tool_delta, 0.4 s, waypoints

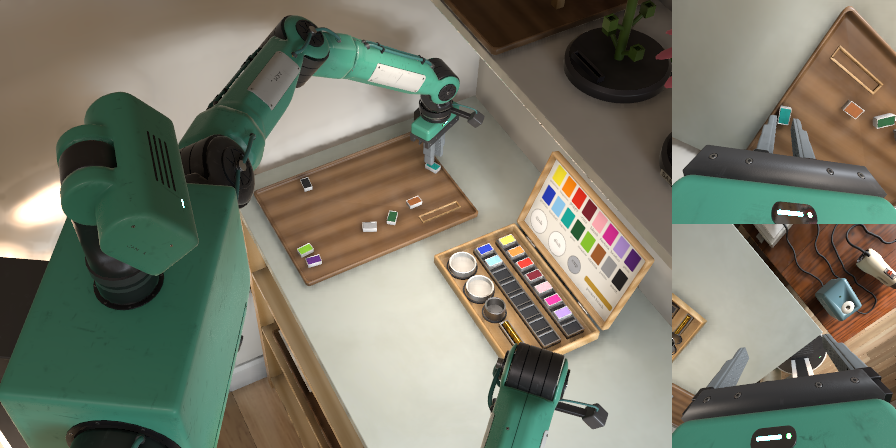R 218 1272 621, 0 100 0, -12 0 -99, 110. L 157 1460 1402, 1 100 -1, -64 0 -77, 22. Camera 1509, -3 77 64, 100 4 0

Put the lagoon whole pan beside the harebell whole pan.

R499500500500500500500 L499499506500500501500
